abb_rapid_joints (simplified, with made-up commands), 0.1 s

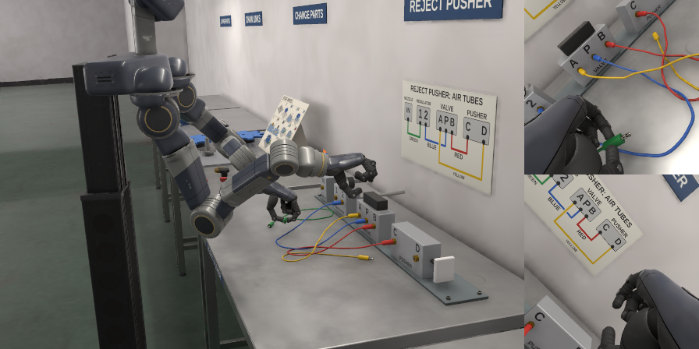R joints -7 26 37 104 33 -68 -53, 590 -282 228, 62 1 -79, 75 31 59, 14, tips 17 26 106, 17 67 107, 6 44 75, -10 40 66, -22 39 59. L joints 42 47 -112 111 4 -73 78, 406 26 39, 6 -9 -99, -99 14 -7, 0, tips 17 -35 105, 19 -55 109, 7 -44 65, -9 -41 57, -21 -40 52. Torso joints 652. Base. Camera 293 -1635 631, 3 97 -25, 100 -4 -4
T_ROB_R: MoveAbsJ [-7.0,25.7,36.5,104.3,32.8,-68.2,-53.3], v10, fine, tool0;
T_ROB_R: g_MoveTo 14.2;
T_ROB_R: Set_thumb [16.8,26.3,106.4];
T_ROB_R: Set_index [17.2,67.5,107.4];
T_ROB_R: Set_middle [6.2,43.5,74.5];
T_ROB_R: Set_ring [-10.0,40.1,66.2];
T_ROB_R: Set_little [-21.7,39.0,59.3];
T_ROB_L: MoveAbsJ [41.7,47.2,-111.9,111.3,4.3,-73.1,77.9], v10, fine, tool0;
T_ROB_L: g_MoveTo 0.0;
T_ROB_L: Set_thumb [17.2,-35.3,105.5];
T_ROB_L: Set_index [18.7,-55.4,108.6];
T_ROB_L: Set_middle [6.7,-44.1,64.6];
T_ROB_L: Set_ring [-9.4,-40.6,57.4];
T_ROB_L: Set_little [-21.1,-40.0,52.5];
Set_torso [651.7];
Set_base [0.0,0.0,0.0];

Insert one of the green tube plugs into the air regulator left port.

T_ROB_R: MoveAbsJ [-7.0,25.8,36.5,104.3,32.7,-68.3,-53.3], v10, fine, tool0;
T_ROB_R: Set_thumb [16.9,26.5,105.8];
T_ROB_R: Set_index [16.7,67.5,107.3];
T_ROB_R: Set_middle [6.2,43.7,74.9];
T_ROB_R: Set_ring [-9.7,40.4,66.0];
T_ROB_R: Set_little [-21.4,38.9,59.6];
T_ROB_L: MoveAbsJ [46.4,43.2,-111.7,113.6,-1.6,-79.3,86.7], v200, fine, tool0;
T_ROB_L: Set_thumb [21.2,-58.7,90.0];
T_ROB_L: Set_index [25.1,-30.0,87.7];
T_ROB_L: Set_middle [6.7,-45.1,62.6];
T_ROB_L: Set_ring [-9.5,-40.9,56.7];
T_ROB_L: Set_little [-20.6,-40.1,52.3];
Set_base [0.0,-0.1,0.0];
